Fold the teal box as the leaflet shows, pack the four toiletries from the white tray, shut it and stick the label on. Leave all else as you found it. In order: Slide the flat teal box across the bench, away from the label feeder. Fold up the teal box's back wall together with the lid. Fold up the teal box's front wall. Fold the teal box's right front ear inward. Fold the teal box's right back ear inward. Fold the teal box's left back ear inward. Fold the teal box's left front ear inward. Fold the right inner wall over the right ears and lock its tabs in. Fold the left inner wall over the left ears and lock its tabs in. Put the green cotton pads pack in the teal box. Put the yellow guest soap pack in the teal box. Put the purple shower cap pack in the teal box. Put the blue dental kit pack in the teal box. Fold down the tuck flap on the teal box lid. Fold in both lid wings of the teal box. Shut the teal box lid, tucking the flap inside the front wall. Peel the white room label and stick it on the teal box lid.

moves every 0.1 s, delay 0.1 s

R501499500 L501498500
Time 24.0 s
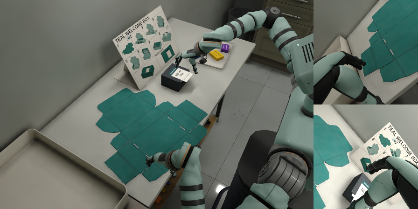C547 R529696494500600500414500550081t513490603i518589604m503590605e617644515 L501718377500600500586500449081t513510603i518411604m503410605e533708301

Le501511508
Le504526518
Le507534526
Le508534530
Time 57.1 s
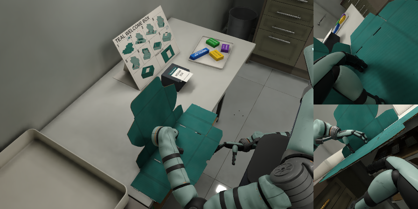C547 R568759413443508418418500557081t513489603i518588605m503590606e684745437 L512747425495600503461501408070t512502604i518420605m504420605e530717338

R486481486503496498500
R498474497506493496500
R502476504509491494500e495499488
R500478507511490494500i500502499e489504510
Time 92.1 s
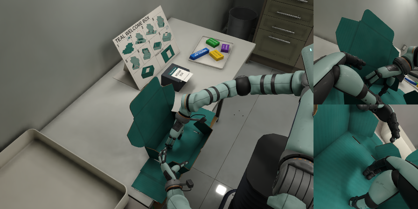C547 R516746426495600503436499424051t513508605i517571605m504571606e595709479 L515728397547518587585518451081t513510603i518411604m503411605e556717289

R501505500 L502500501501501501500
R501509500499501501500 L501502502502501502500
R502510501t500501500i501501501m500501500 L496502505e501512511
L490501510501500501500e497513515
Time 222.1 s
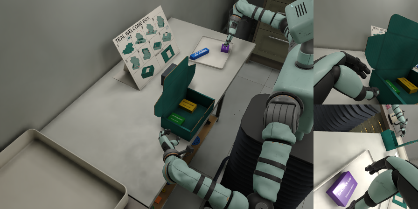C547 R602733603474596508471500404081t513491604i518584606m503588605e674692578 L512720417542546578582518445031t513483605i517439605m503439605e578712339

R501516500t500507500i500500499m500494500
R501514499t500506500m500494500
R501513499t500506500m500494500
R501512500t500506500i500508498m500495500
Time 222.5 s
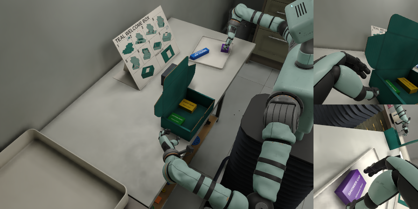C547 R602740603474596507471500404068t513499604i517580607m503580605e673696577 L512720417542546578582518445031t513483605i517439605m503439605e578712339

R501507499t500506500m500495500
R501501499t500506500m500495500
Rt500506500m500495500
Rt500502500i500499500m500499500
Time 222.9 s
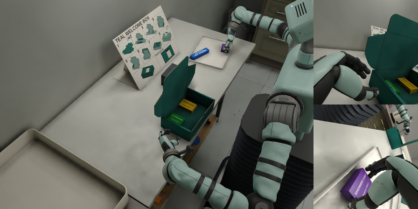C547 R602743603474596507471500404064t513504604i517587605m503575605e673698577 L512720417542546578582518445031t513483605i517439605m503439605e578712339

Rt499503500
Rt499504500i500498501m500499500
Rm500498500
Rm500497500
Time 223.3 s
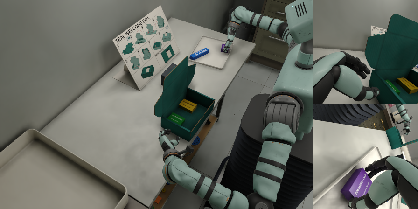C547 R602743603474596508471500404062t513506604i517585605m503575605e673698577 L512720417542546578582518445031t513483605i517439605m503439605e578712339

hold
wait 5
R501482500
R501465500
R500459498
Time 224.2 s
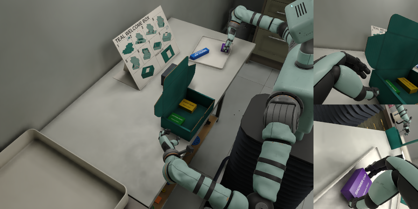C547 R602740603474596508471500404061t513506604i517585606m503575605e673696577 L512720417542546578582518445031t513483605i517439605m503439605e578712339

R500460496
R497463488
R493469478500501500500
R489481465500502500500
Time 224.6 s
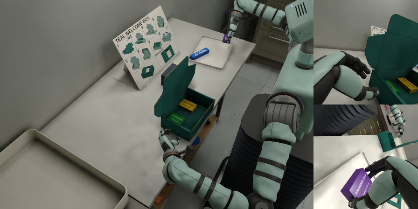C547 R601723600474596508471500404061t513506604i517585606m503575605e675687579 L512720417542546578582518445031t513483605i517439605m503439605e578712339

R486493455499502501500
R485499450499502501500
R485501450499503500500
R484501450499503500500
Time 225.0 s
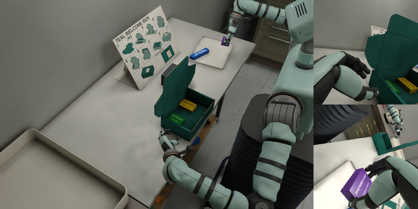C547 R595719583474596509468501405061t513506604i517585606m503575605e679686578 L512720417542546578582518445031t513483605i517439605m503439605e578712339

R484501450499502501500
R484501449499502501500
R484501449499502501500
R484500450500502501500
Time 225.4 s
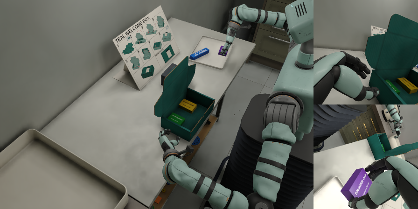C547 R588720561475596510464500407061t513506604i517585606m503575605e676689578 L512720417542546578582518445031t513483605i517439605m503439605e578712339

R484500450500502501500
R484500449499502501500
R484500449499503501500
R484501450e461516496
